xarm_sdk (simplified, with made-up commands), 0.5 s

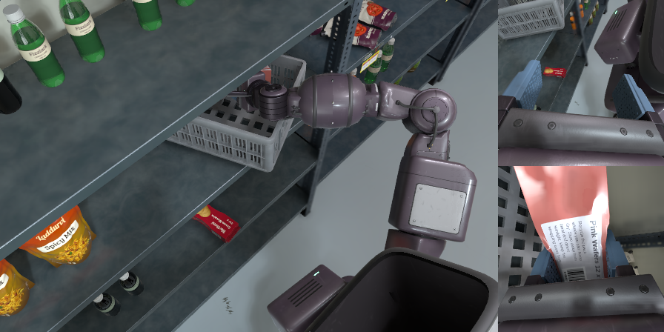R 847 -301 603, 92 -12 -37, 32 -33 89, 52. L 353 181 706, 37 -86 -36, -91 -26 -31, 94. Camera 266 185 1415, 39 -35 -86, -69 -72 -2
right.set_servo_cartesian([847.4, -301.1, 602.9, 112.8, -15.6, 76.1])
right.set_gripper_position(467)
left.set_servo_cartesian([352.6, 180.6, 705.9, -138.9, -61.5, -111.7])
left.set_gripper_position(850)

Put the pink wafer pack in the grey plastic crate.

right.set_servo_cartesian([850.4, -302.7, 597.8, 113.7, -17.2, 75.6])
right.set_gripper_position(413)
left.set_servo_cartesian([352.0, 180.9, 706.1, -138.9, -61.6, -111.8])
